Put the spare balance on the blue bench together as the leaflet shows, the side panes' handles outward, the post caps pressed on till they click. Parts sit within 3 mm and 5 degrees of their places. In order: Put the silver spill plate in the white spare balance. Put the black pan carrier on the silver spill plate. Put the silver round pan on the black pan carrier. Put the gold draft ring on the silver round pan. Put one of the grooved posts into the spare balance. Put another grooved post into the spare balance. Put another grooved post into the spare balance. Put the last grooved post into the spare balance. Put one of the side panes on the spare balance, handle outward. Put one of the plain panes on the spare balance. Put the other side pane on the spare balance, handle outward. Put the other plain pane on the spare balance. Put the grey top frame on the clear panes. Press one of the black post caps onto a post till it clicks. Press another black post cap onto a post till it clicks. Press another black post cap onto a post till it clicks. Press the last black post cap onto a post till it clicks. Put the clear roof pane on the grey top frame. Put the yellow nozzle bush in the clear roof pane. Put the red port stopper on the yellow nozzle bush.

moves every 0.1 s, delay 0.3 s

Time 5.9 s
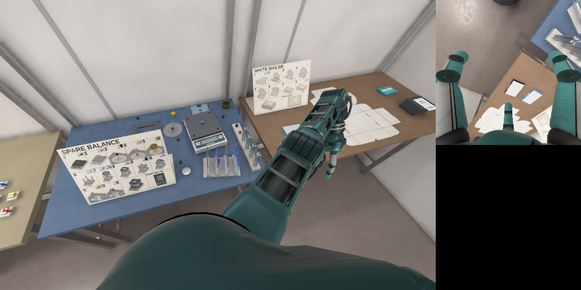C554 R597645341500600500469500595148t500416653i573542653m427542653e549586307

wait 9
R500498502500499500500
R501486510502495499500t500506500i495497500m505497500
R502473521504490497500t500512500i490494500m510494500
R498466531505487496500t500511500i490494500m510494500
R490466537506486496500t500509500i491495500m509495500
R478473539505487497500t500506500i491495500m509495500
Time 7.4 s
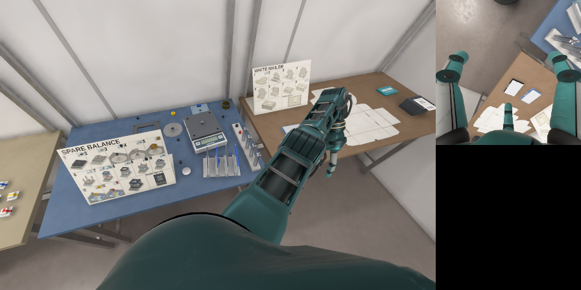C554 R597643343500600501466499594148t500417653i571541653m429541653e549584308

R468483539503490497500t500505500i491495500m509495500
R462491539503493496500t500505500i491495500m509495500
R459495537503495495500t500507500i491495500m509495500
R457501535504497496500t500508500i490494500m510494500
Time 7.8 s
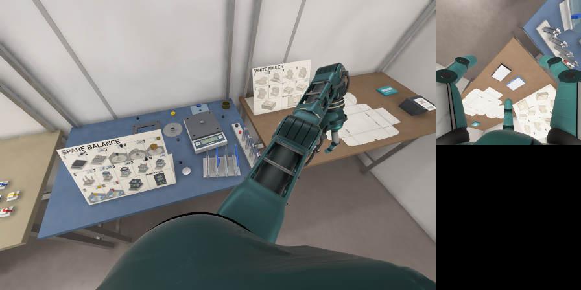C554 R593629358505599509449495586120t500431653i559534653m441534653e544577313

R457505534506501496500t500508500i490494500m510494500
R458511532509505497500t500508499i490494498m510494498
R458516531511510498500t500508500i490494493m510494493
R459522528513516501500t500508500i490494489m510494489
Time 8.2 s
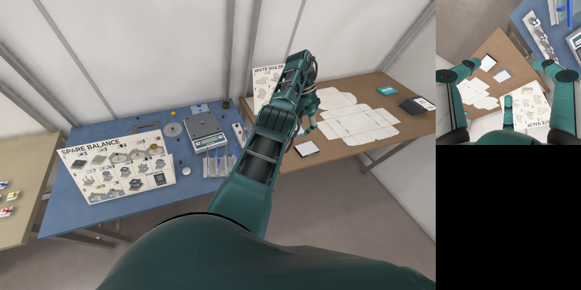C554 R576627373510598514442494581097t500439653i547527653m453527653e532576320

R459526524514521503500t500510499i489494486m511494486
R461530518514527506500t500512493i490494490m510494490
R463530513514531509500t500512489i497498495m503498495
R467530507512534512500t500512486i498499498m502499498
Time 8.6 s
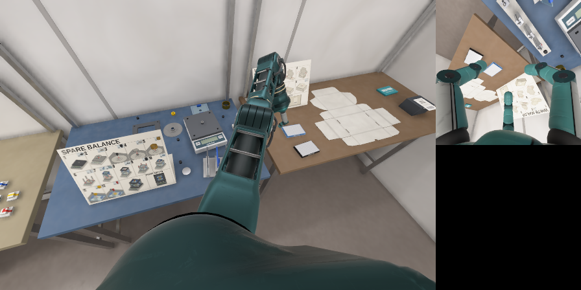C554 R558634387516595527453483587069t500449653i534519646m466519646e521579324

R470528501509535514500t500511490i498499499m502499499
R471525496505535515500t500507497i499499500m501499500
R472523492501535515500t500501504i492495496m508495496
R471520489498536515500t500494504i499499500m501499500
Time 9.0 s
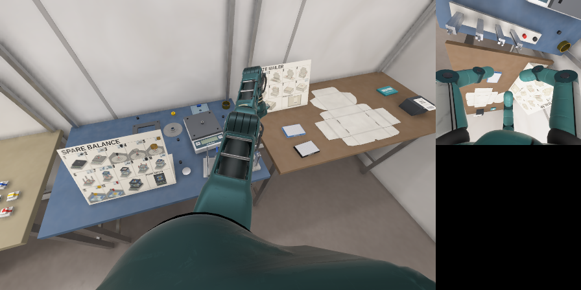C554 R542646393520591537497463593047t500465642i526515637m474515637e515585324

R470519485496536514500t500500498
R469519482494536513500t500504496
R468520480492536513500t500512493i493496497m507496497
R465519477493535512500t500503499i500500501m500500501
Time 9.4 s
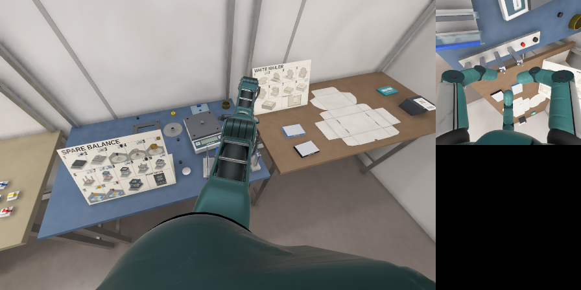C554 R529656390519594530551465579036t500469641i521512634m479512634e514590323

R463519472493534511500
R462518466495530509500t500497501i504502502m496502502
R463514463497525507500
R465511458498519506500
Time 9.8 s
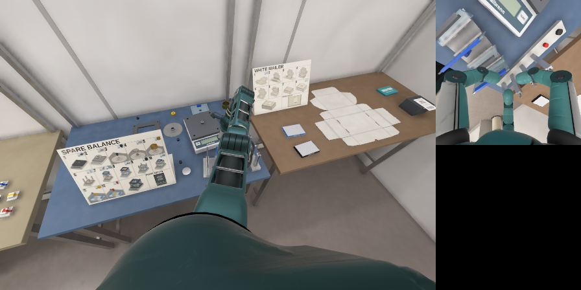C554 R515665381512599512589484543029t500476635i519511635m481511635e511603317

R467508458498513505500
R474506463498507503500
R481503472497503502500
R490502484
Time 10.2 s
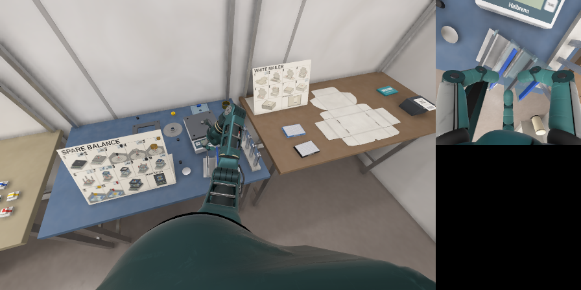C554 R499671366503600503600496507036t500474636i523513637m477513637e505626301

hold
R500500500
hold
hold
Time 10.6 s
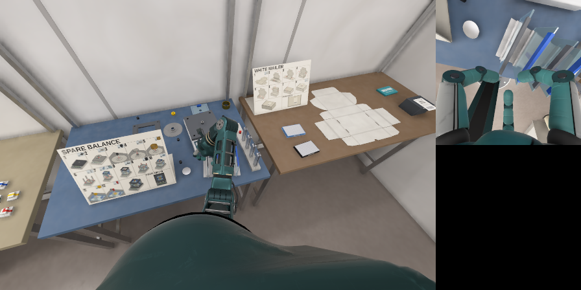C554 R491672354500600501600500501037t500474636i523513637m477513637e501634291

B505500499
B514500496
B525500493
B535500490
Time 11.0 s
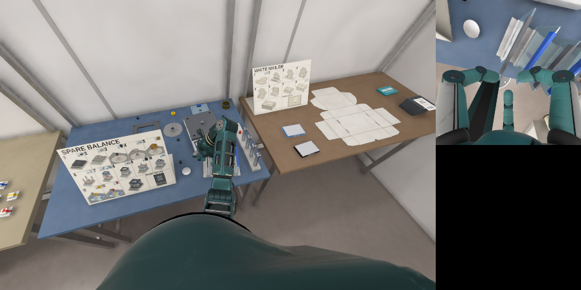C554 R490673353500600500600500501037t500474636i523513637m477513637e501634290

B545500488
B552499486
B558499484
B563499483
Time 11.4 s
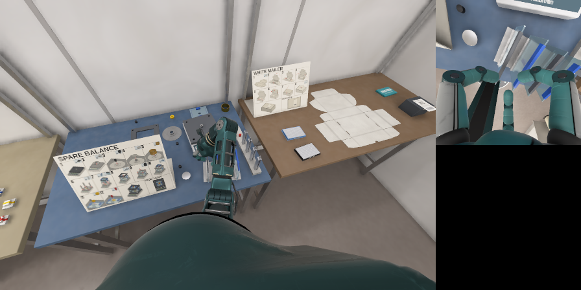C554 R490672354500600500600500501037t500474636i523513637m477513637e501634292

B567499483
B569499481
B570499481
B568499482
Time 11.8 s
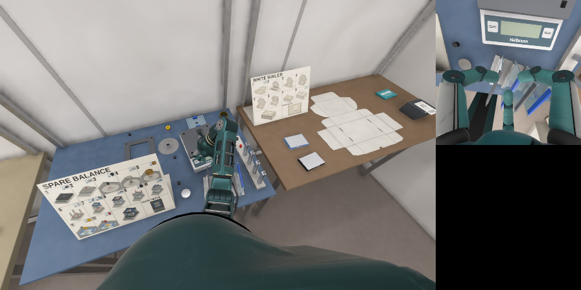C554 R490672353500600500600500501037t500474636i523513637m477513637e501634291

B565499483
B560499484
B554499485
B547499488
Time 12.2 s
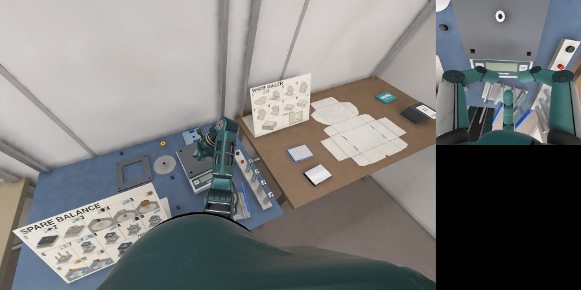C554 R490673353500600500600500501037t500474636i523513637m477513637e502634290

B538499490
B529500493
B519500497
hold
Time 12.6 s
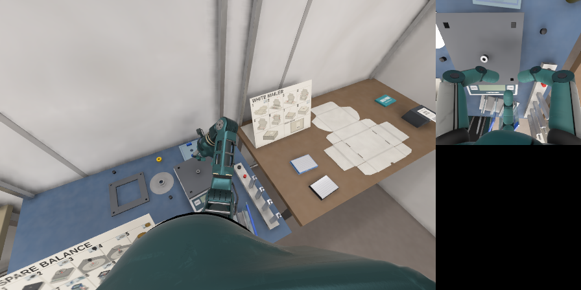C554 R490673353500600500600500501037t500474636i523513637m477513637e502634290

hold
hold
hold
hold
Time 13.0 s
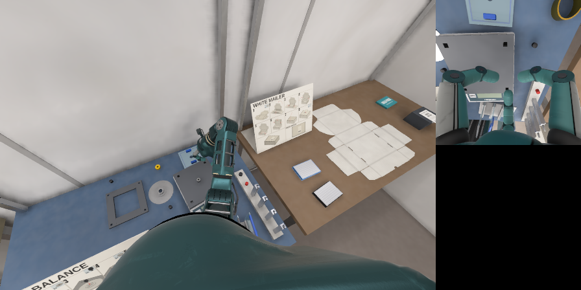C554 R491673353500600500600500501037t500474636i523513637m477513637e502634289

hold
hold
hold
hold
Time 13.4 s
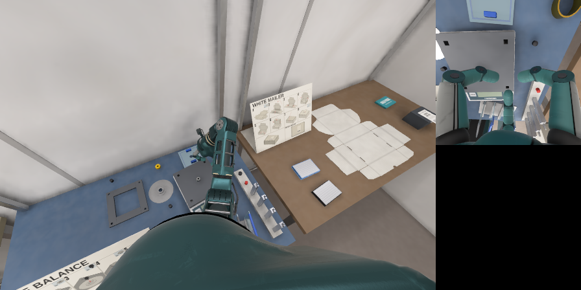C554 R490672353500600500600500501037t500474636i523513637m477513637e501634291

R484504493
R466510488500501500500
R453514484500502500500
R449515482
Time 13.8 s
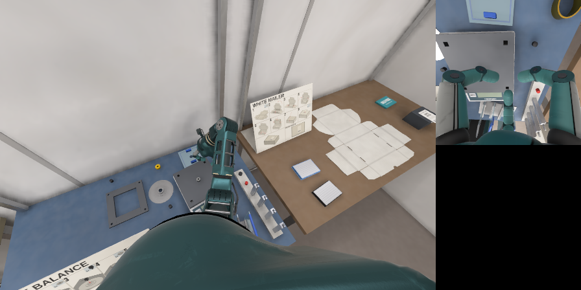C554 R490672353500600500600500501037t500474636i523513637m477513637e501634291

R449516480500502500500
R450515480
R450515481500502501500
R449516482
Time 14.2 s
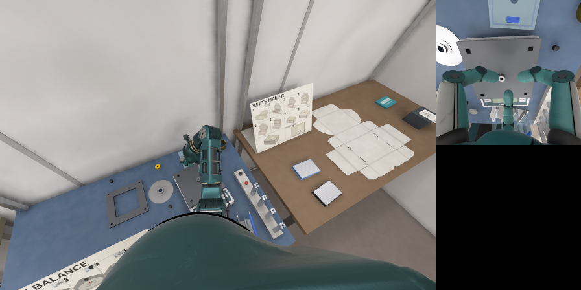C554 R476677348500600500600500499037t500474636i523513637m477513637e494638283

R449518482501502501500
R450520481
R453525482500502500500
R458529485500502500500
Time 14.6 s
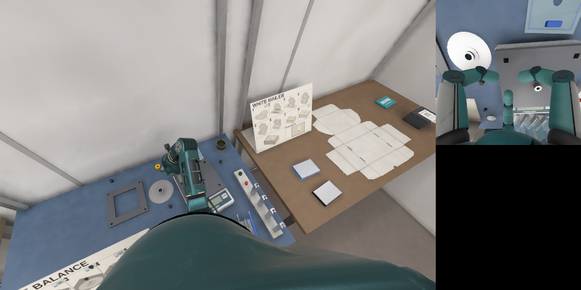C554 R451684339500600500600499496037t500474636i523513637m477513637e486641277

R472531490
R486529495
R495518499
hold
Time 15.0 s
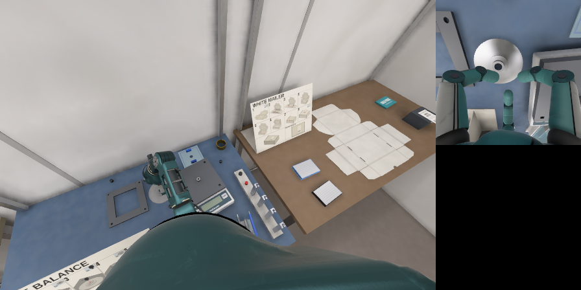C554 R433693332501600500600499494037t500474636i523513637m477513637e480642273

hold
hold
hold
hold
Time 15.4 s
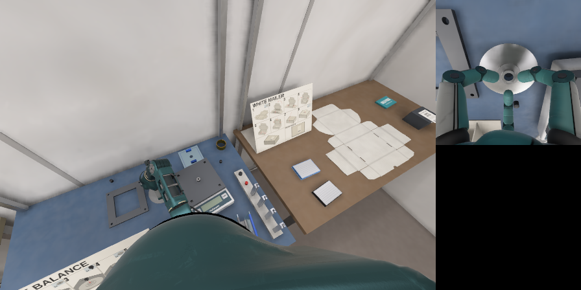C554 R427703330501600500600499493037t500474636i523513637m477513637e479641272

R501507499500501501500
R502514498
R502516498
R500512499
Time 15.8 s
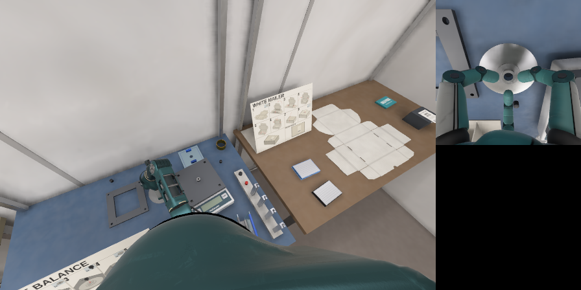C554 R427703330500600500600500493037t500474636i523513637m477513637e479642272

R499507500
hold
hold
Rt500503500i498499500m502499500
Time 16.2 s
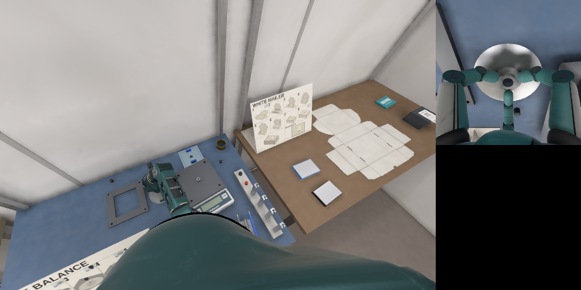C554 R428709329500600500600500492037t500474636i523513636m477513636e479642272

Rt500506500i496498500m504498500
hold
Ri496498500m504498500
Rt500498500i496498500m504498500
Ri496498500m501499500
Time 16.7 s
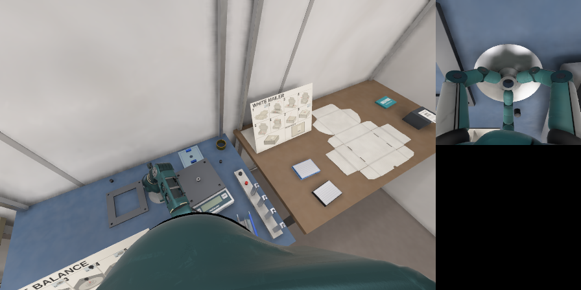C554 R428709329500600500600500492030t500478636i521512636m479512636e479642272

Rt500503498i495497497m505497497
Rt500509495i489494492m511493492
Rt500513493i484491488m516491488
R500500500t500511494
hold
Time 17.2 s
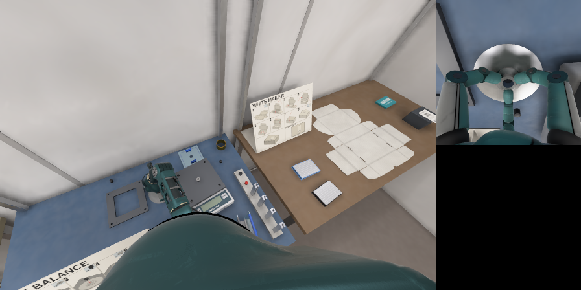C554 R428709329500600500600500492026t500478636i518510636m482511636e479642272

hold
R500489499
R500476498
R503462496500499500500
R511454494500498500500
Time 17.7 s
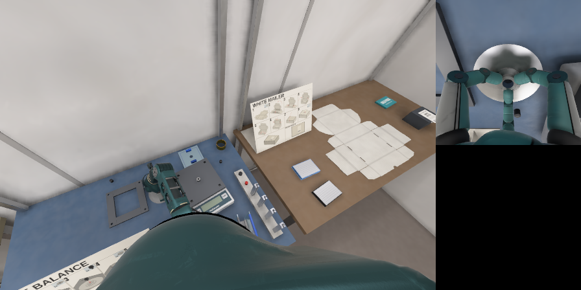C554 R428709329500600500600500492024t500479635i517510636m483510635e479642272

R525455498500498500500
R538463503500497500500
R548474508
R552482512499497500500
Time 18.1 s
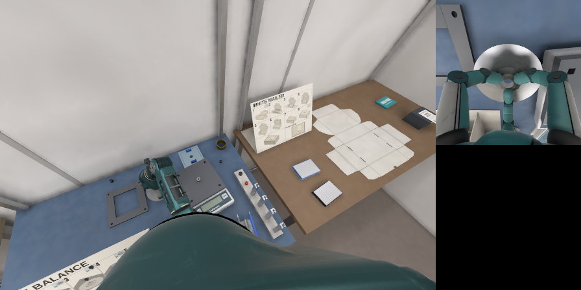C554 R431693327499600501600501494024t500479636i517510636m483510635e481643269

R553487514499497500500
R553490515500497500500
R554495515
R552500515500498499500
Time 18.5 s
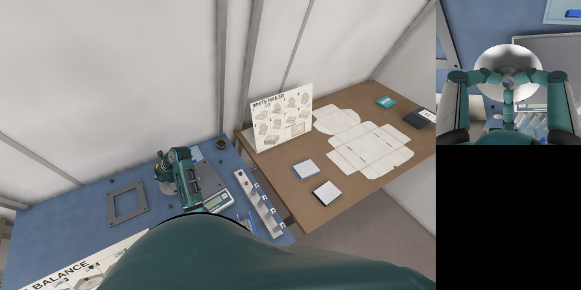C554 R451683331498600500600502498024t500479636i517510636m483510635e487644270

R538509511
R523516507
R510512503
R502504500500499500500t500511493m515492490
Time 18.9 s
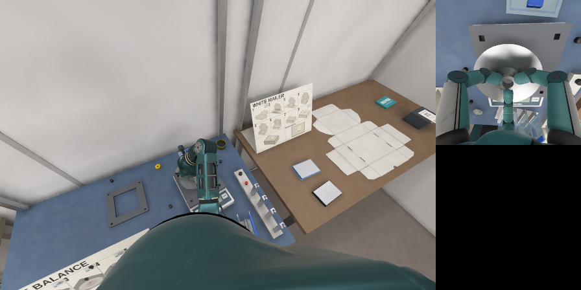C554 R473681337498600501600502501024t500479636i517510636m483510635e494643273

hold
hold
hold
R500506499
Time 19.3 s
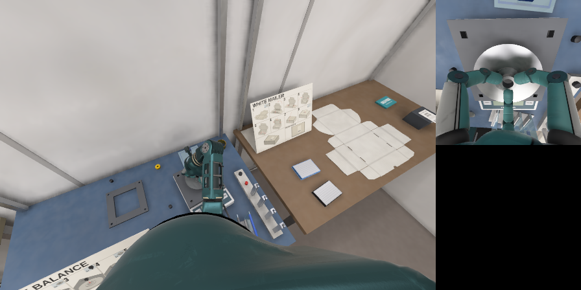C554 R476686338498600500600502502024t500479636i517510636m483510635e496643274

R500512498501500501500
R499510497
R500504498i484492488m515493489
R500502500i484492488m515493489
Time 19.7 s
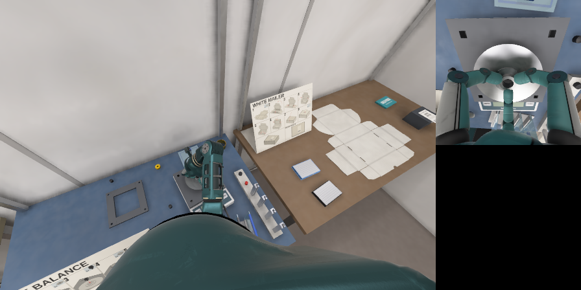C554 R476687338498600500600502502024t500479636i517510636m483510636e496643274

R500502500i484492488m515493489
R500501500i484492488m515493489
Ri484492488m515493489
Ri484492488m515493489
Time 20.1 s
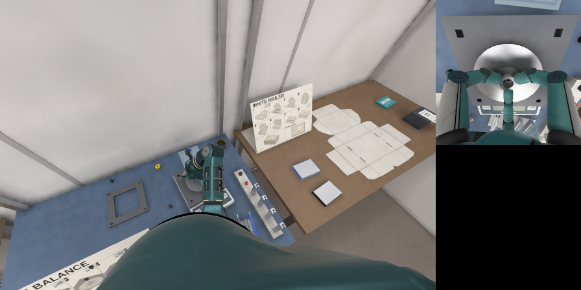C554 R476690338497600501600502502024t500479636i517510636m483510636e496643272

Ri484492488m515493490
R500500500i484492488m515493490
R500505500i484492488m515493490
R500509500t500511492i484492488m515493490
R500507499i484492488m515493490
Ri484492488m515493490
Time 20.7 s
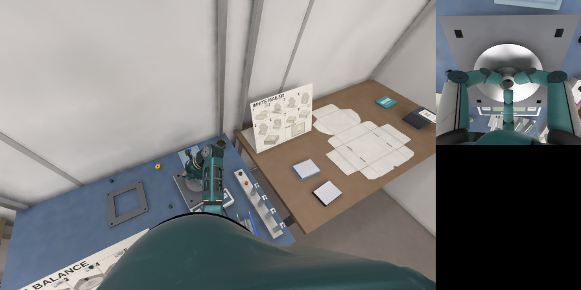C554 R476691338497600501600502502024t500479636i517510636m483510636e496644272

Ri484492488m515493490
Ri484492488m515493490
R500501500t500508495i488494492m512495493
Rt500503498i495498497m504498498
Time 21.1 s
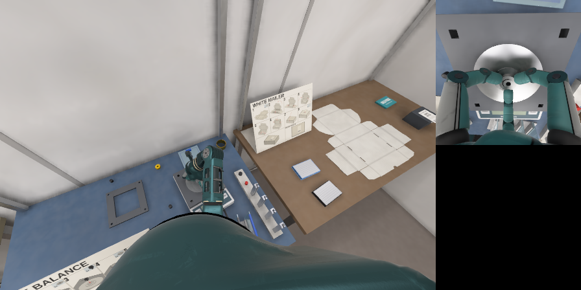C554 R476694338498600501600502502024t500479636i517510636m483510635e496644272

Rt500499500i501500500m500500501
Rt500498500m499501500
Rt500498500i502501500m498501500
Rt500498500i502501500m498501500
Rt500496500i505503500m495503500
Ri506503501m495503501
Ri506503501m494503501
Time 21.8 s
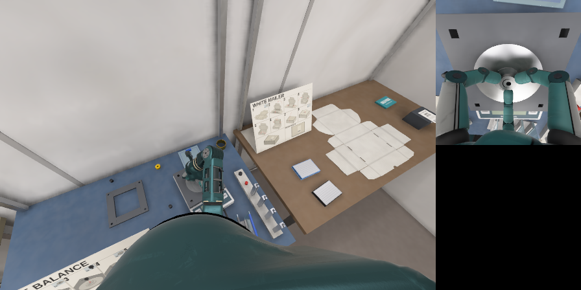C554 R476694338498600501600502502028t500477636i519511636m481511635e496644272

Rt500499501i505503501m495503502
R500499500
R500490500i503502501
R500481500i500500501m498501502
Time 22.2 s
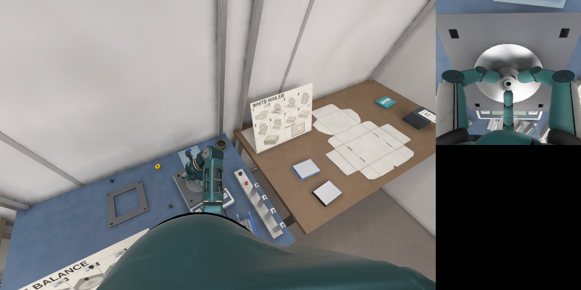C554 R476694338498600501600502502036t500474636i523513636m477513635e496644272

R500478501i498499500m501499500
R500482500i497498500m502499500
R500489500m503499499
hold
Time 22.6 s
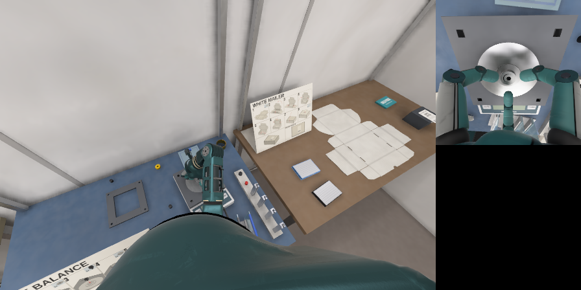C554 R476688337498600501600502502042t500473637i526515637m474515637e496644272

hold
hold
hold
Rt500498502i502501502m498501502
Rt500486511i512507511m488507511
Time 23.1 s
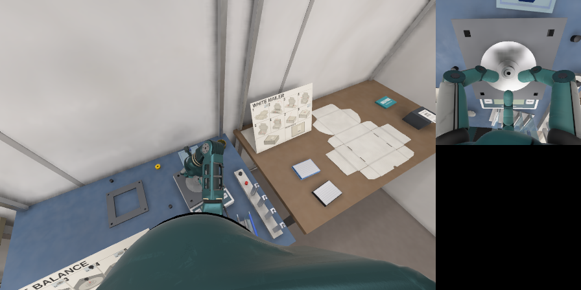C554 R476685338497600501600502502038t500473637i523513636m476514636e496643273

Rt500468516i530517517m470517517
Rt500455513i540523513m460523513
Rt500462505i536521505m464521505
Rt500474499i522513499m478513499
hold
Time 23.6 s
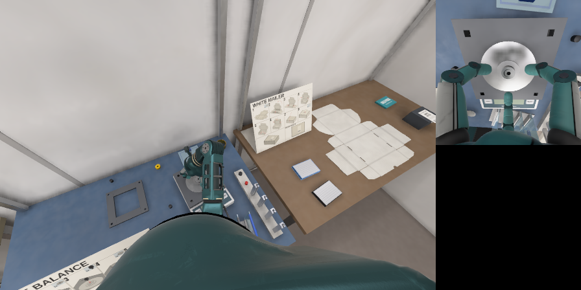C554 R476685338497600501600502502084t500450651i543525652m456525651e496643273

hold
hold
R507496509507493496500t500511500i496498500m504497500
R515492518513486492500t500515500i491495500m509495500
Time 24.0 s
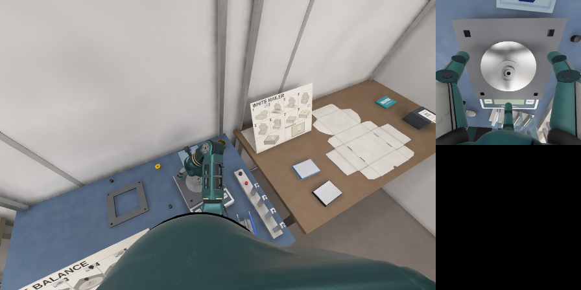C554 R476685338497600501600502502148t500416653i572542653m428542653e496643273

R519489523517482490500i491495500m510494500
R521489524517480489500t500506499i491495499m509495499
R522489523518479488500t500504500i491495499m509495499
R523489522518479487500t500504500i491495499m509495499
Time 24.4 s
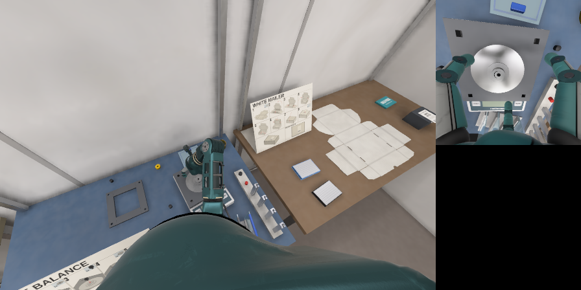C554 R480682343504599514599494515133t500428653i566538653m434538653e496643274

R523490520517478486500t500505500i490494500m511494500
R523490519517478485500t500506500i489494500m511493500
R523490516516477485500t500507500i489494500m511494500
R522490514514476485500t500508500i489494500m511494500
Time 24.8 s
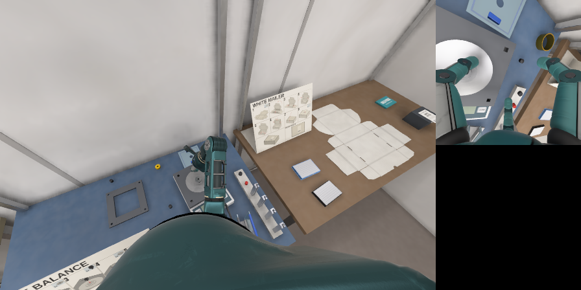C554 R489678352511592538589474537114t500433652i556532652m444532652e497643274

R522493511511476484500t500508500i489494500m511494500
R522495509508476483500t500508500i490494500m510494500
R520500506505476482500t500508500i490494500m510494500
R518504504502475481500t500511500i490494500m510494500
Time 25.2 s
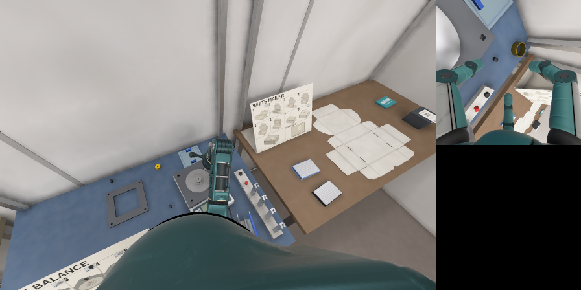C554 R500673361511576564560443556085t500443652i542524652m459524652e499643273

R517508501498475481500t500512500i490494500m510494500
R515509499496476482500t500512500i490494500m510494500
R514511498493476483500t500512500i496498500m504498500
R514511497492475483500t500512500i496498500m504498500
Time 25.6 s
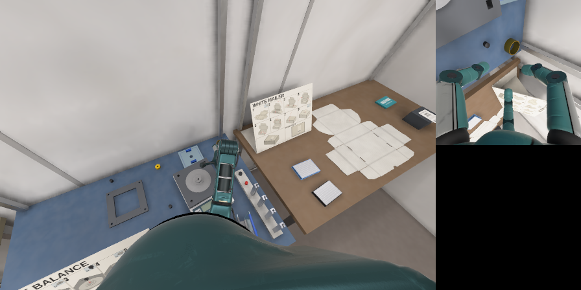C554 R508673363505569572520429567059t500455652i530517652m471517652e500643272

R513510496490475484500t500512500
R512510494489475485500t500504498i492495497m508495497
R512509493487475486500t500501500i498499500m501499500
R512508493486476487500t500503499i497499499m502499499
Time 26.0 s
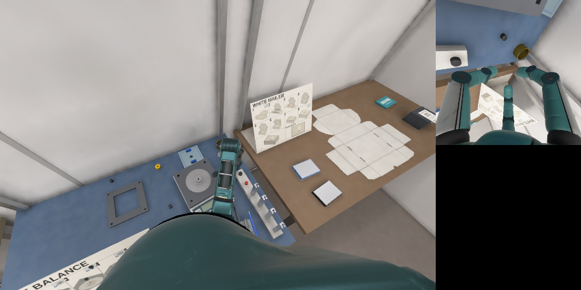C554 R515678362498576565476436573038t500470652i523513652m478513652e501642275

R511507493486475488500t500511497i490494495m510494495
R511507492486475489500t500502501i502501501m498501501
R512507492485475490500t500503500i496497499m504497499
R512507492485474490500t500496502i507504503m493504503
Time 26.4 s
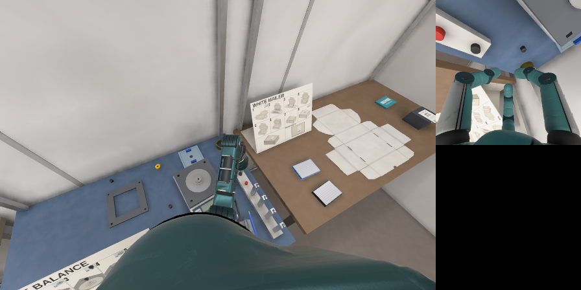C554 R519682359494586550443455569030t500474652i519511651m481511651e502640279

R511508492485474491500t500497501m495503502
R511509493486474492500i505503502
R510511494486476492500
R509513494488478493500
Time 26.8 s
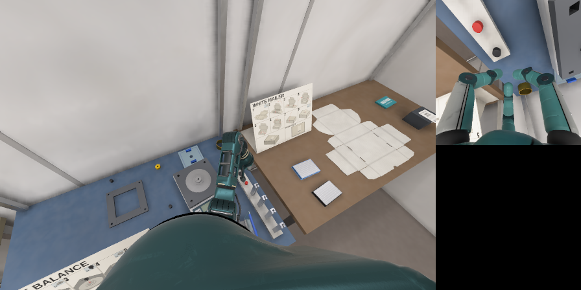C554 R525686355493597525413482545024t500478652i517510651m483510651e503638284

R507516495491483495500
R505518496494489497500
R502511498497495498500
R500504500
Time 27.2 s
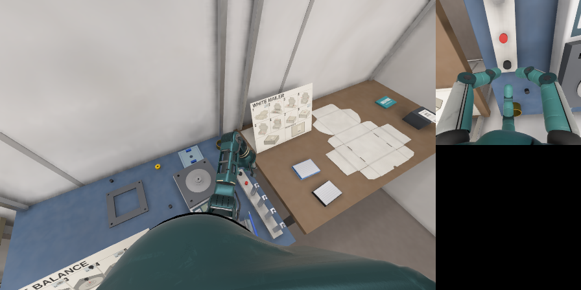C554 R529691352498600504401497514031t500476652i520512652m479512652e503636287

hold
hold
hold
R499507501
